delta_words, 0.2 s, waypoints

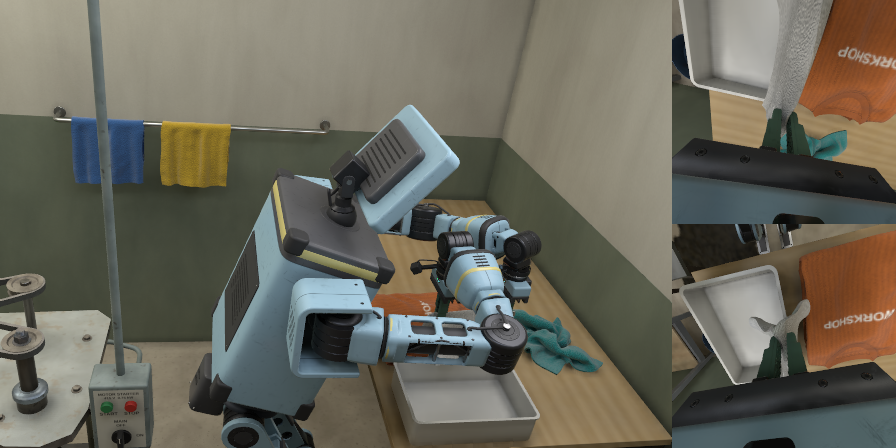R 373 943 1312, 1 100 1, -18 0 98, 10. L 549 943 1339, 1 100 0, -16 0 99, 9. Base. Camera 1981, 5 47 88, 99 -11 0

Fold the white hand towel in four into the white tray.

R left 1 tipaway 0 close 5 L right 1 away 1 tipaway 0 close 5 B500491500
